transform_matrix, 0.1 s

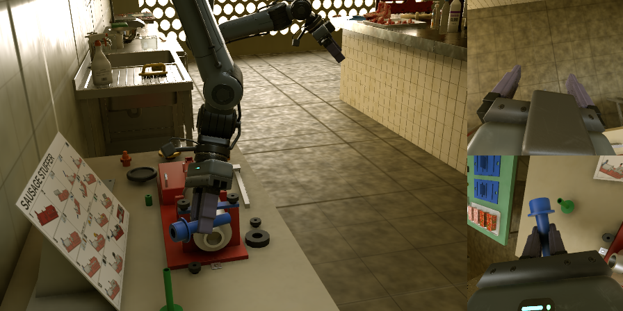R 92 -658 193, -13 -55 -82, -61 70 -37, 20. L 466 275 347, 64 6 -77, -3 -99 -10, 94. Base. Camera 220 -1432 643, -7 93 -37, 100 7 -4
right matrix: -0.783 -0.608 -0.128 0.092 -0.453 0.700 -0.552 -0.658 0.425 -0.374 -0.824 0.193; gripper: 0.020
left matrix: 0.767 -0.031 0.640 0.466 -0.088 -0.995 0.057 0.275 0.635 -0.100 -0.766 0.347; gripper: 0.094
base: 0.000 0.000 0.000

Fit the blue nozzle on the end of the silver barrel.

right matrix: -0.878 -0.447 -0.173 0.095 -0.316 0.812 -0.491 -0.657 0.360 -0.376 -0.854 0.184; gripper: 0.009
left matrix: 0.767 -0.031 0.640 0.466 -0.087 -0.995 0.057 0.275 0.635 -0.099 -0.766 0.347
